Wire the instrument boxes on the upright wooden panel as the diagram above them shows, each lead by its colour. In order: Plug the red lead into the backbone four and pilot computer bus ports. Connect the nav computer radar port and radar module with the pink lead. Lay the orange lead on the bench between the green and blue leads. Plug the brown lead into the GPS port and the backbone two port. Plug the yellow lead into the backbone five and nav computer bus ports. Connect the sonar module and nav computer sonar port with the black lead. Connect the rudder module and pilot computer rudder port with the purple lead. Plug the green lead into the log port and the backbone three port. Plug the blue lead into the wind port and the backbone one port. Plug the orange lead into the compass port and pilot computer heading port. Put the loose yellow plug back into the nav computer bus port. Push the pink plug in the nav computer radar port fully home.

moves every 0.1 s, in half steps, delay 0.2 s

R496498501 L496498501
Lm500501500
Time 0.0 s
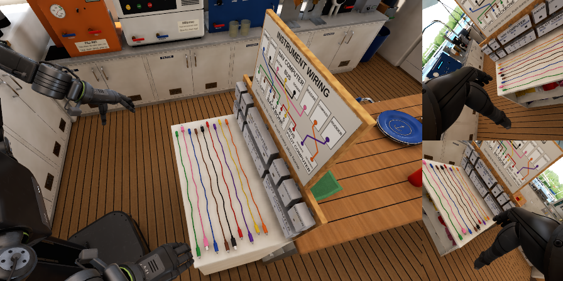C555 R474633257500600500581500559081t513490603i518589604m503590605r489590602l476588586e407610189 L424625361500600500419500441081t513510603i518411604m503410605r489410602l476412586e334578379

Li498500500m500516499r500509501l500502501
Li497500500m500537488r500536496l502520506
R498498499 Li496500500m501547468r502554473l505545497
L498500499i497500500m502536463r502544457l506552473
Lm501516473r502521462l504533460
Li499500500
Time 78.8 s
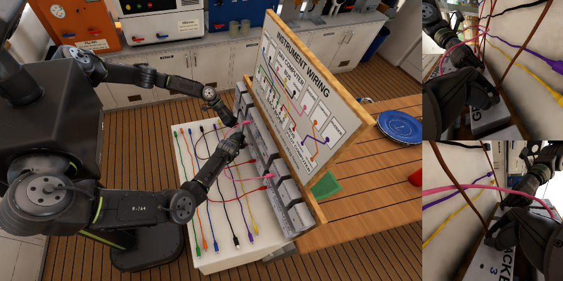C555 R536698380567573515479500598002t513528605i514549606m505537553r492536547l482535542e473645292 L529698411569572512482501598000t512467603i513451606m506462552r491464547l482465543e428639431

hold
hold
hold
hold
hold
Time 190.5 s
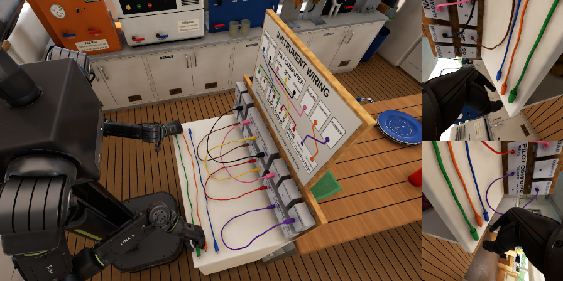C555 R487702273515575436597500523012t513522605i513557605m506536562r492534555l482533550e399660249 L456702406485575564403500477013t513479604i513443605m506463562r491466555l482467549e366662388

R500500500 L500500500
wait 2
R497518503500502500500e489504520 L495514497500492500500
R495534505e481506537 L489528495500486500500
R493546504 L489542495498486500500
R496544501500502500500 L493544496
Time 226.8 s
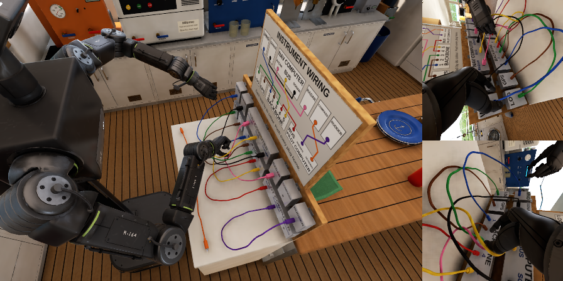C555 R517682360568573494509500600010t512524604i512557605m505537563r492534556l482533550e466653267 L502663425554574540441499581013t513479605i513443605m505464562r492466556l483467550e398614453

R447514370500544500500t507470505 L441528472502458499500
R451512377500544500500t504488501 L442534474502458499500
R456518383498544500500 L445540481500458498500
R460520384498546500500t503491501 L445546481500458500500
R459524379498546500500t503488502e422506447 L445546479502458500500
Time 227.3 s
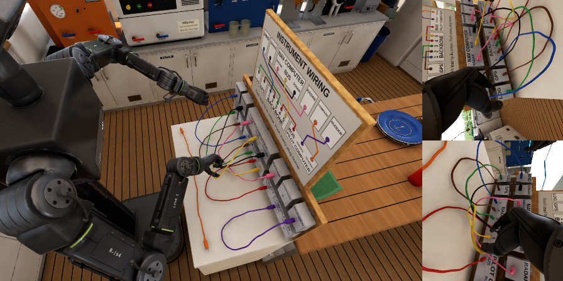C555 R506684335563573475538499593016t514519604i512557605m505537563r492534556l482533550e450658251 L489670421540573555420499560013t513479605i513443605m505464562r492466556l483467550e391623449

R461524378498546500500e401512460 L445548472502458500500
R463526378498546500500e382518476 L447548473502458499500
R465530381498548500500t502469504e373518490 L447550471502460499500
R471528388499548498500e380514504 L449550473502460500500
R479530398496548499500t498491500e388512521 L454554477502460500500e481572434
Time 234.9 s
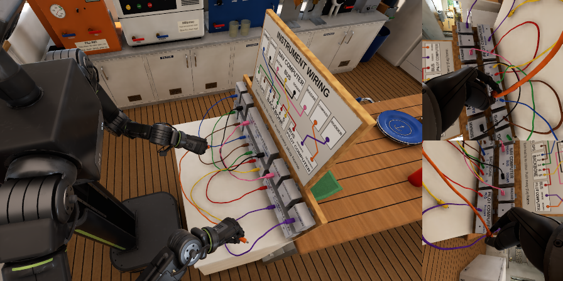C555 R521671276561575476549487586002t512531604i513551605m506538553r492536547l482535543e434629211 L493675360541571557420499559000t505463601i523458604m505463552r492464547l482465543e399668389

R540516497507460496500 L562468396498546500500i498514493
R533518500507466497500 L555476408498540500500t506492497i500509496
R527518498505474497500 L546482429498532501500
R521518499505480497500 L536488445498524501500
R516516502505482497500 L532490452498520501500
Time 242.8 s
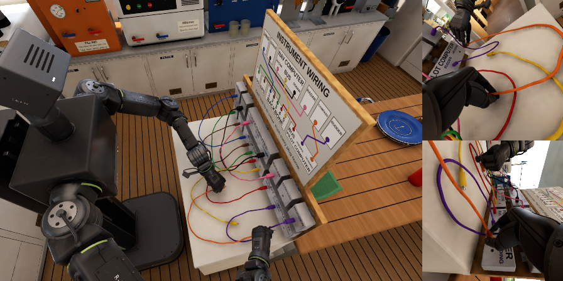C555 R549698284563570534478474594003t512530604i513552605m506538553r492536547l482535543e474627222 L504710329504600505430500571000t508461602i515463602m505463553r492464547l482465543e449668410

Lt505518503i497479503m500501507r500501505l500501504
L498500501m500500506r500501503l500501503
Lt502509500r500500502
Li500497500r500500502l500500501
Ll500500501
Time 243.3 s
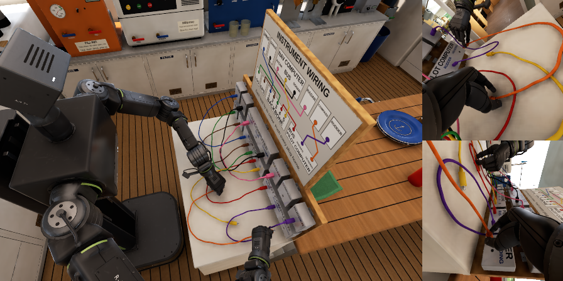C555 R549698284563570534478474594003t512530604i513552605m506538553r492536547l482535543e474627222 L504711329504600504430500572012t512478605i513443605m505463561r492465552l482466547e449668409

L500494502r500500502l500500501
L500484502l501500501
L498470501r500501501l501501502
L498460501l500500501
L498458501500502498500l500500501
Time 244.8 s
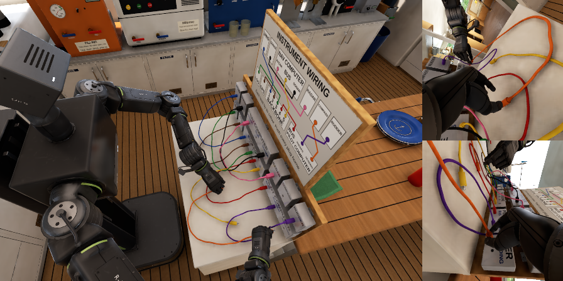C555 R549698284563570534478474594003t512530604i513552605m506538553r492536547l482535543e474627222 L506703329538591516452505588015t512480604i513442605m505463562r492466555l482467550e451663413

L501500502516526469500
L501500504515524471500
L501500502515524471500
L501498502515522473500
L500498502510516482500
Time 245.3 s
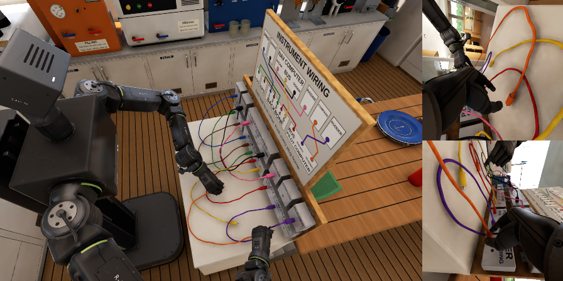C555 R549698284563570534478474594003t512530604i513552605m506538553r492536547l482535543e474627222 L507702329560578517470502596015t512480604i513442605m505463562r492466555l482467550e450662415

hold
L498500501
hold
hold
L494510507499490498500i500501500
L493522513499480498500t500495499i500506499
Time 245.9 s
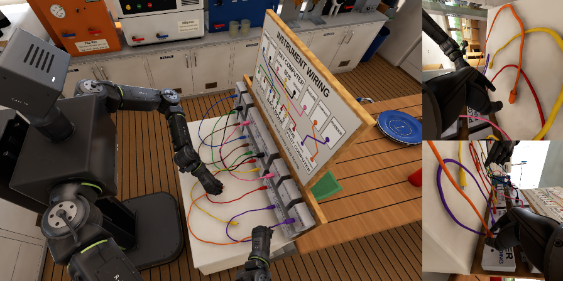C555 R549698284563570534478474594003t512530604i513552605m506538553r492536547l482535543e474627222 L508702330567572516477500597015t512480604i513442605m505463562r492466555l482467550e450662415

L491536512500478498500t500499500i500501500
L494542509500482500500t500495499i500505499
L495540505t500501501i500498501e491522487
L497532503e494514492
L498520501e499506496
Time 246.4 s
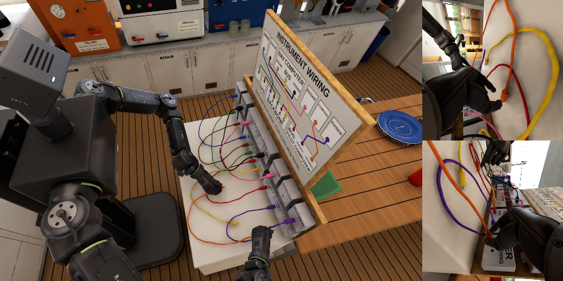C555 R549698284563570534478474594003t512530604i513552605m506538553r492536547l482535543e474627222 L507707331566572523467500594011t513477604i513445605m505463562r492466555l482467550e447667414

Lt500501500i500499500
hold
hold
L498502501
Lt501501500i500499500
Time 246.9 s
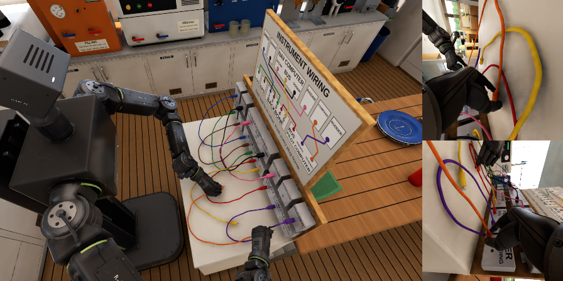C555 R549698284563570534478474594003t512530604i513552605m506538553r492536547l482535543e475627222 L507711331565572524465501594012t512478604i512444605m505463562r492466555l482467550e446669413

Lt501498500i500503500
Lt501495500i501505500
hold
Li501507500
Lt500496500i501508499
Lt500496500i501509499
Lt500496500i501510499
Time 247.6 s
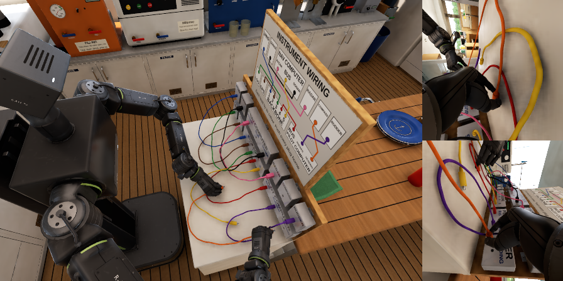C555 R549698284563570534478474594003t512530604i513552605m506538553r492536547l482535543e474627222 L507711331566572524466501594006t512473604i512446606m505463562r492466555l482467550e446669413

Lt501499500i501505499
Lt501492497i502512495m500500499r500500499l500500499
Lt502484494i504519492m500500497r500500497l500500498
Lt502480491i504523489l501500498
Lt502481492i504522490m500500497l501500498
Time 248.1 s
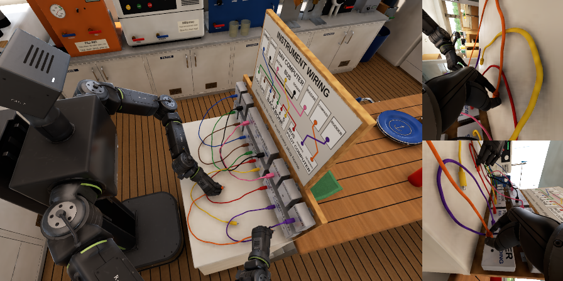C555 R549698284563570534478474594003t512530604i513552605m506538553r492536547l482535543e475627222 L507711331566572523466501594003t513472604i513450606m505463562r492466555l482467549e446669413

L495504503i502523490m500500497r500500498l501499498
L495490503t503482493r500500498
L497468497m500500497r500500498l500500498
L503434478t503484494i503519492r500500498l500500498
L515408454t503490497i502512496m500500498r500500498
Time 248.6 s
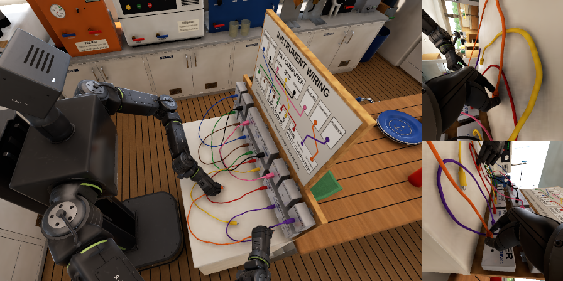C555 R549698284563570534478474594003t512530604i513552605m506538553r492536547l482535543e475628222 L507711331565572524465500594001t512471604i513451606m506463557r492466551l482466546e446669413

L534400434500504500500t502492498i499511496m500500498r500500498l500500498
L553404422500506500500t503492498m500500498r500499498
L568412422500510500500i499510496l500499499e569440428
L578416422500510500500t503487496i502511496m500499499l500499499e563434425
L583418427500512498500t502485495i502513495r499499499e557430425
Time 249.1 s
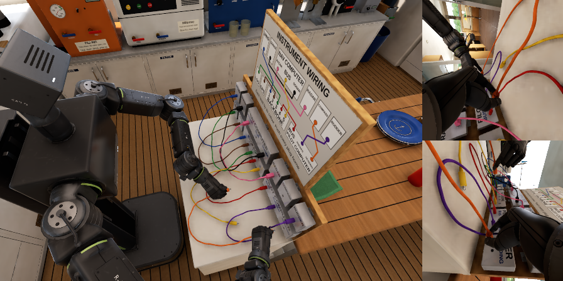C555 R549698284563570534478474594003t512530604i513552605m506538553r492536547l482535543e474627222 L513693320566572523467500595003t513473604i513451606m506463554r492466548l482466544e455662406

L590420435499510498500t502483494i502515494
L597422447498510500500t502481493i503517493r500499499
L600424460498510500500t503480492i504519492e540410437
L589438480t503479491i504520491r500499500e532408454
L570456498e524418469
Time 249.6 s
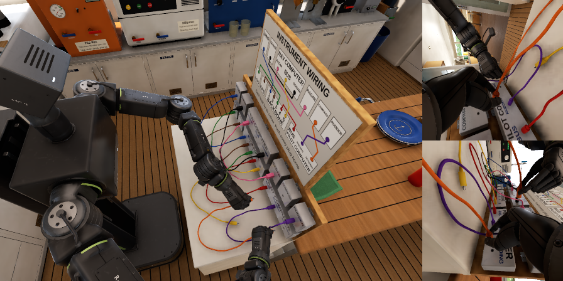C555 R549698284563570534478474594003t512530604i513552605m506538553r492536547l482535543e474627222 L535675304567572517475499597002t514472604i513451606m506462553r492464547l482465543e469645387

L543476508t502480492e512450484
L520488509e503478497
Lt501483494i503517493
Lt500489496i502511496
Lt500491497i502509497
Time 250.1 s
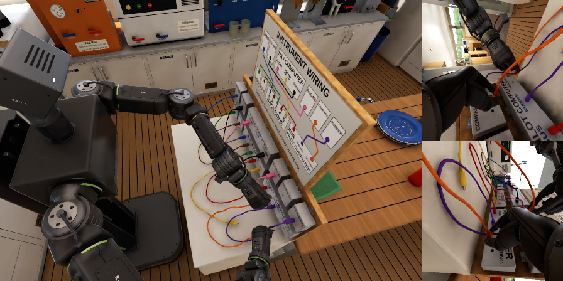C555 R549698284563570534478474594003t512530604i513552605m506538553r492536547l482535543e474627222 L545669304567572516477500597002t514471604i513451606m506462553r491464547l482465543e472634383

hold
hold
hold
hold
hold
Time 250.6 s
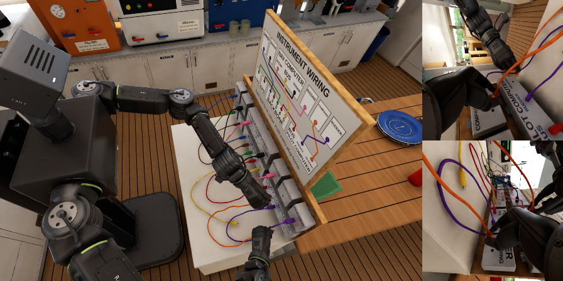C555 R549698284563570534478474594003t512530604i513552605m506538553r492536547l482535543e474627222 L545669304568572516477500597003t514472604i514450606m506462553r491464547l482465543e472634383

R518498504499498504500 L517498506500502500500
R535498506499498506500 L535498510500504502500
R543498508498498508500 L542498514499506504500
R537498509499498506500e529508536 L536498513t500489497i501511496
R521498507e517510523 L520498509t501487496i502513495
Re509508513 L507496504498502500500t501489497i501511496
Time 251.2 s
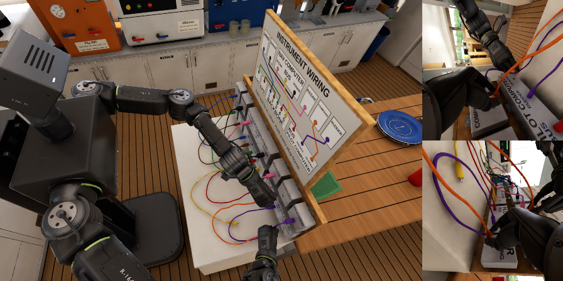C555 R556698285560572534478474594003t512530604i513552605m506538553r492536547l482535543e479628228 L551670306567573514480500598003t513472604i514451606m506462553r491464547l482465543e472633381

Lt501490497i501510497
hold
hold
hold
hold
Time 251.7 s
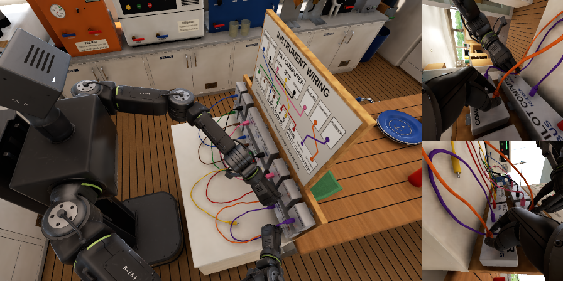C555 R557698285560573534478474594003t512530604i513552605m506538553r492536547l482535543e480628229 L552669306567573513480501598003t513472604i513450606m506462553r491464547l482465543e472633380

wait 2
R500498502498500501500 L500500502
R503498503 L501500502500498502500
R505498505 L504502501
R506498508 L504500501
R506498508 L506500501
R507498504 L505498503
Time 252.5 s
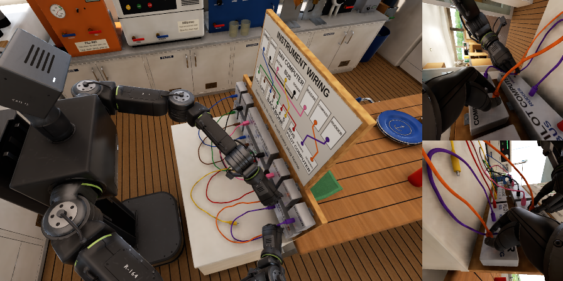C555 R558698286559573534478474594003t512530604i513552605m506538553r492536547l482535543e481628230 L553670306566574513480501598003t513472604i513450606m506462553r491464547l482465543e472633379

L505498505
R503498503t500511497i501490497 Lt500489496
Rt501513496i502488496 Lt500487495i502513495
R501498502t501514495i502486495l500500499 Lt500485495i502515494
Rt501516494i503484494 Lt501484494i503517493
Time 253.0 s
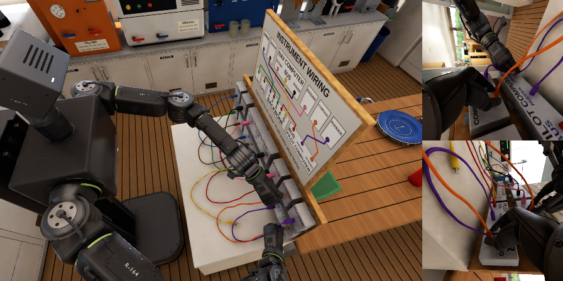C555 R559698286559573534478474594002t513530604i513552605m506538553r492536547l482535543e482628231 L554670306566574513480501598003t514471604i513450606m506462553r491464547l482465543e472633378

Rt501517493i503483493 Lt501482493i504519492
Rt501518493i503482493 Lt501480492i504521491
hold
hold
hold
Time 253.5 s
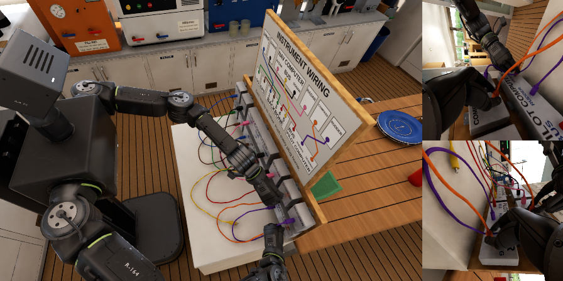C555 R559698286559573534478475594000t514532604i513551605m506538553r492536547l481535542e482628231 L554670306566574513480501598002t514471604i513451606m506462553r491464547l482465543e472633378

hold
hold
hold
hold
hold
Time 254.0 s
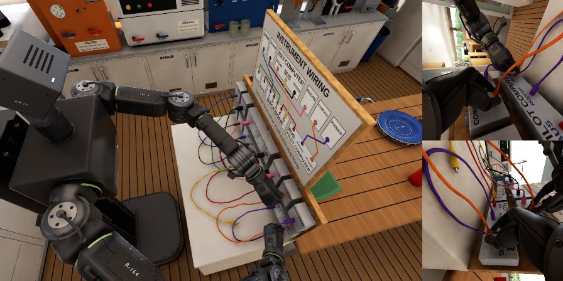C555 R559698286559573534478475594000t515533604i513550605m506538553r492536547l481535542e482628231 L554670306566574513480501598002t514471604i513451606m506462553r491464547l482465543e472633378

hold
hold
hold
Lt500480492
hold
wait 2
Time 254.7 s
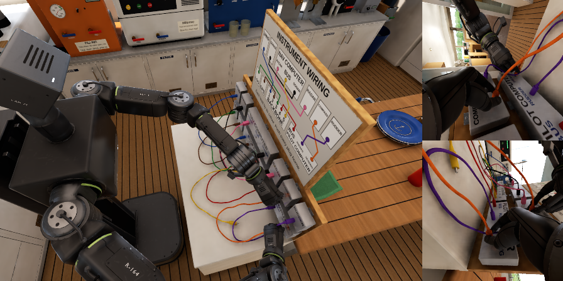C555 R559698286559573534478475594000t515533604i513550605m506538553r492536547l481535542e482628231 L554670306566574513480501598002t514471604i513451606m506462553r491464547l482465543e472633378

hold
hold
hold
hold
hold
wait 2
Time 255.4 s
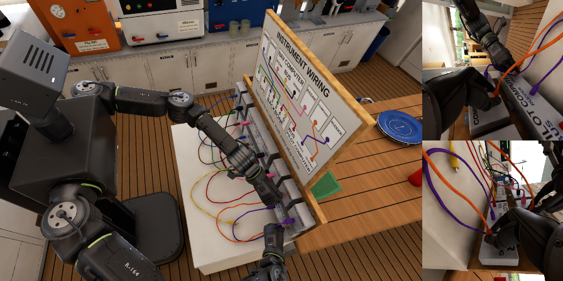C555 R559698286559573534478475594000t515533604i513550605m506538553r492536547l481535542e482628231 L554670306566574513480501598002t514471604i513451606m506462553r491464547l482465543e472633378

hold
hold
hold
hold
Lt499480492
hold
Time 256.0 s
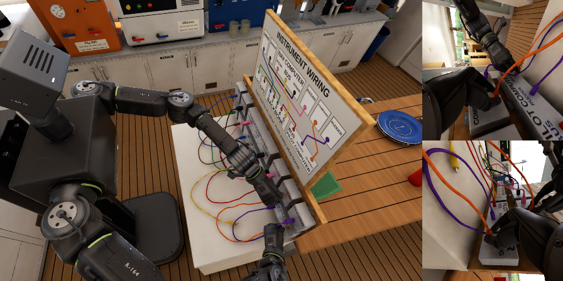C555 R559698286559573534478475594000t515533604i513550605m506538553r492536547l481535542e482628231 L554670306566574513480501598002t514471604i513451606m506462553r491464547l482465543e472633378

hold
hold
hold
hold
Rt499514495i503486495
Rt498512496i502487496
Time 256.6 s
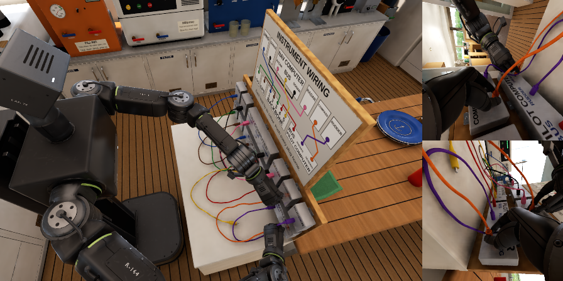C555 R559698286559573534478475594000t516533604i513550605m506538553r492536547l481535542e482628231 L554670306566574513480501598002t513471604i513451606m506462553r491464547l482465543e472633378

Rt498510496i502489496
Rt498511496i501488496
Ri502487495
Rt499514495i503485495
Rt499515494i503484494
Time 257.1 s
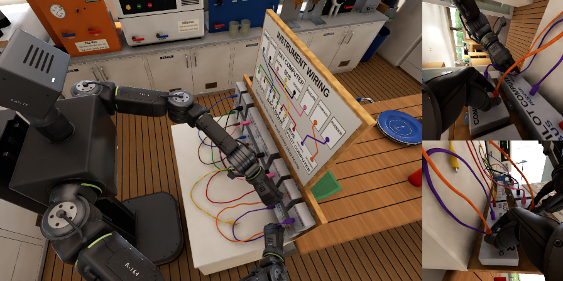C555 R559698286559573534478474594000t516533604i513551605m506538553r492536547l481535542e482628231 L554670306566574513480501598002t513471604i513451606m506462553r491464547l482465543e472633378

Rt499516493i503482493
Rt499516493
hold
hold
Rt499514495i503484494
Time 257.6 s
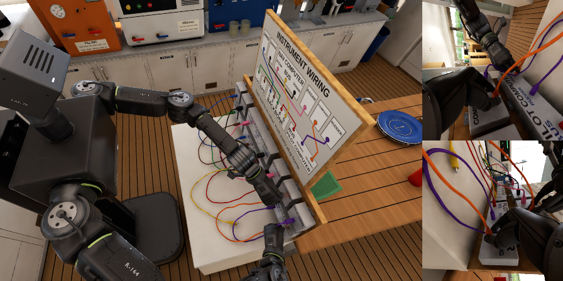C555 R559698286559573534478475594000t516533604i513551605m506538553r492536547l481535542e482628231 L554670306566574513480501598002t513471604i513451606m506462553r491464547l482465543e472633378

Rt498512496i502486495
Rt498510496i502488495
Rt497509497i501489496
Rt497507497i501491497
hold
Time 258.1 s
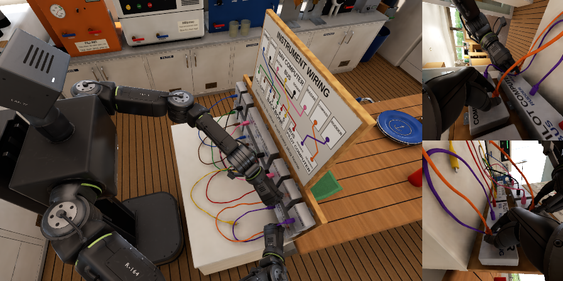C555 R559698286559573534478475594000t516533604i513551605m506538553r492536547l481535542e482628231 L554670306566574513480501598002t513471604i513451606m506462553r491464547l482465543e472633378

hold
hold
Rt498510497i502489497
Rt498512496i502487496
Rt499514495i503486495
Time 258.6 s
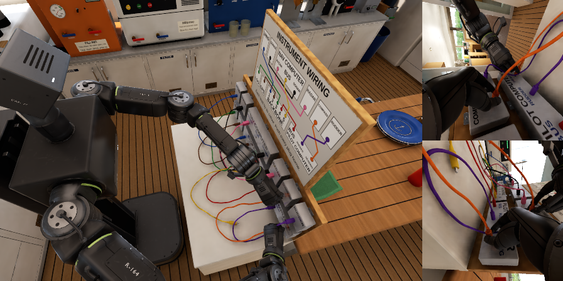C555 R559698286559573534478475594000t515532604i513551605m506538553r492536547l481535542e482628231 L554670306566574513480501598002t513471604i513451606m506462553r491464547l482465543e472633378

Rt499515494i503484494
Rt499517493i503482493
hold
hold
hold
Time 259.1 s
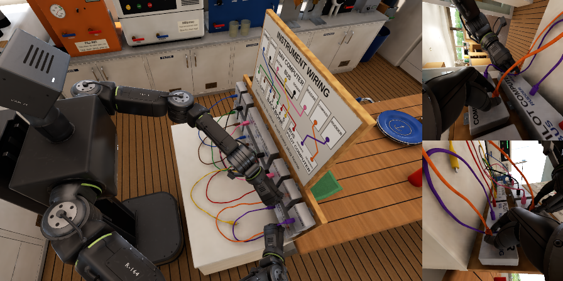C555 R559698286559573534478474594000t516533604i513550606m506538553r492536547l481535542e482628231 L554670306566574513480501598002t513471604i513451606m506462553r491464547l482465543e472633378

hold
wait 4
Rt499515495i503484494
Rt499516494i503482493
Rt499517493i503481492
Rt499515494i503483494
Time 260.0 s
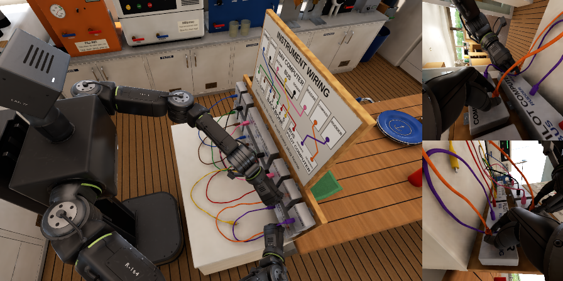C555 R559698286559573534478475594000t516533604i513551606m506538553r492536547l481535542e482628231 L554670306566574513480501598002t513471604i513451606m506462553r491464547l482465543e472633378

R501500502t499522490i504477490 L501498504t499478491i504523489
R506500499t499517493i504481493 L506500508
R511500498t499515495i503483494 L510500511i504524489
R513500499t499517493i501481492 L514502511
R514502501t499520492i499479491 L516502512
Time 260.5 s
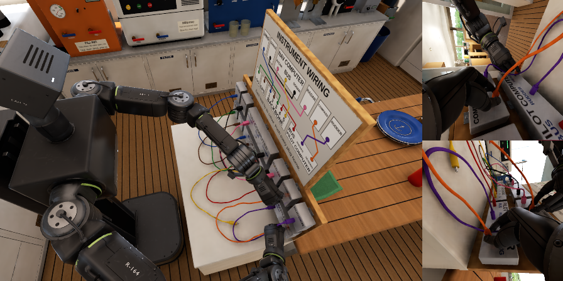C555 R560698285559573534478474594000t516532605i518552607m506538553r492536547l481535542e482629232 L555670307566574513480500598002t513471604i515451606m506462553r491464547l482465543e472633378

R516502502500500500500t500523490i501476489 L518502510
R520502503t500525488i502474487 L522502511
R522502503t501525488i505474488 L524502512
R522502503 L524504512
Lt501478491
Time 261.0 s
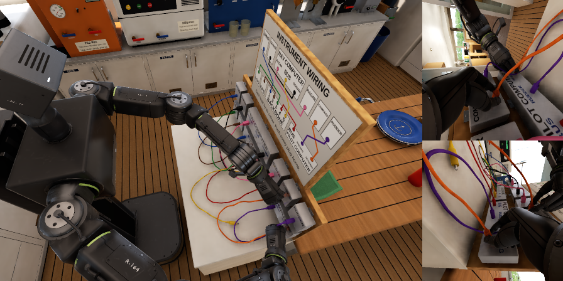C555 R561698285559573535477474594001t516532605i514552606m506538553r492536547l481535542e484630234 L556670307566574513480501598002t513471604i515451606m506462553r491464547l482465543e472633376

R516502504 L512502509
R507502504 L505502505
R501502502 L500502502
hold
hold
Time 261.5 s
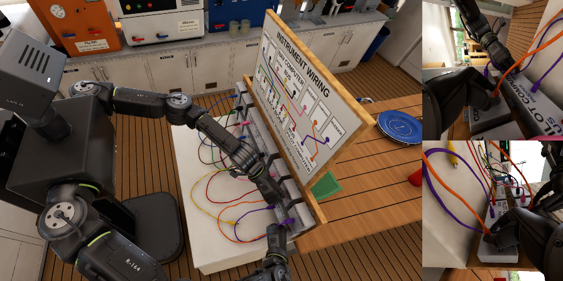C555 R561698286559573535477474594000t517532605i514552606m506538553r492536547l481535542e484630234 L556670307566574513480501598001t513470604i515451606m506462553r491464547l482465543e472633376

hold
R501500502 L503500505
R500498502500500502500t498518492i503480492m500500501r500499501l500500501
Rt497504497i501493497m500499505r500498505l501499505
Rt496493499i499503499m500500507r500499505l501499504
R491502502498500500500t496491500i498505500r500499504l501498506
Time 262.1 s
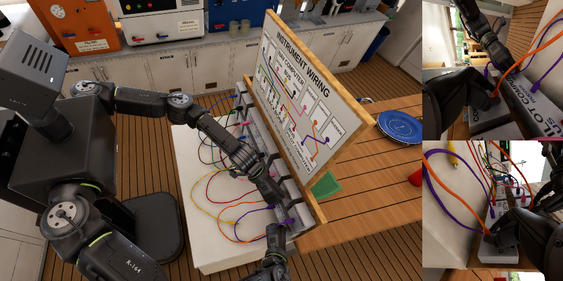C555 R561698286558574534477474594001t517531605i515552606m506538553r492536548l481535543e483629233 L556670307566574513480501598001t512471604i515451606m506462553r491464547l482465543e472633377

R485504501t497491500i498505500m500500505r500500503
R485504501t499495501r500500503 Lt502478491
R489502502t500499500i499500500m500500501r500500502
Rm500499501
Rr500499501
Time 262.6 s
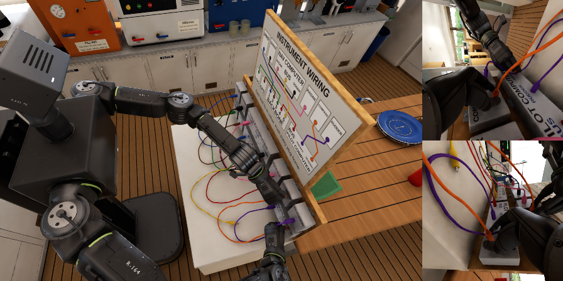C555 R559698286558574534477475594013t513522604i513557605m506537562r492534554l482532550e482629232 L556670307566574513480501598001t513471604i515451606m506462553r491464547l482465543e472633377

hold
Rt500502500i500496500
Rt500504500i501494500
Rt500504500i501494500
Rt500504500i501494500 Lt503478491i503523489
Rt500504500i500499499
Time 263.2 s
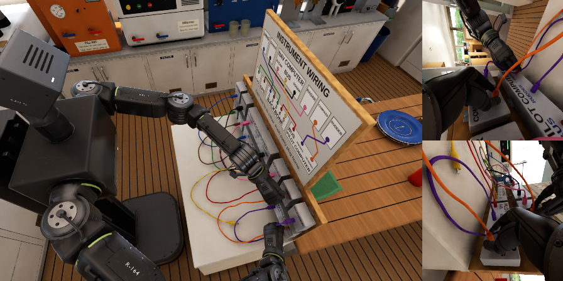C555 R559699286558574534477475594009t513524604i513553606m506536563r492534555l482532550e482629232 L556670307566574513480501598001t513471604i515451606m506462553r491464547l482465543e472633377

Rt500504500
Rt500504499i501492498
Rt501512495i503482494m500500498r500500498l500501499
Rt502521491i504474489m500500497l501500498
Rt503523490i505473487r500500497
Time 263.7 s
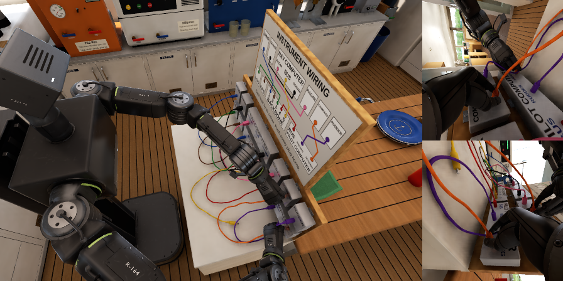C555 R559699286558574534477475594004t513528605i513552606m506536563r492534555l482532550e482629232 L556670307566574513480500598002t513471604i514451606m506462553r491464547l482465543e472633377

Rm500500497l501500498
Rm500500497r500500498l500500498
R500498500500500502500t503523490r500500498l500500498
R502496500498500510500t503524490i505474487m500500497r500500498l500500498
R504492501496500518500e511496515
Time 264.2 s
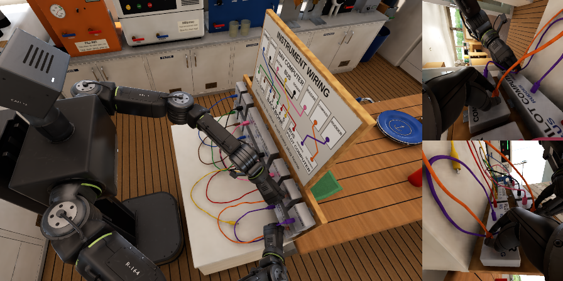C555 R558699286558574534477475594002t512528604i513548605m506536557r492533552l483533547e482629232 L556670307566574513480501598002t513471604i514451606m506462553r491464547l482465543e472633377

R506492501m500500497r500500498l500500498
R508494502498502510500
R510498502
R512498501m500501499r500501499l500501499
R514498501
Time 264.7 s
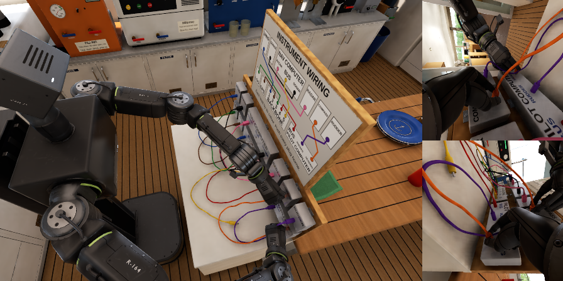C555 R559698286552579533479475594002t513528604i514548606m506536554r492533549l482533544e484628234 L556670307566574513480500598002t513471604i514451606m506462553r491464547l482465543e472633377

R516498502
R518498502
R518498502m500501499r499501499l500501499
hold
R514500503 Lt504478490
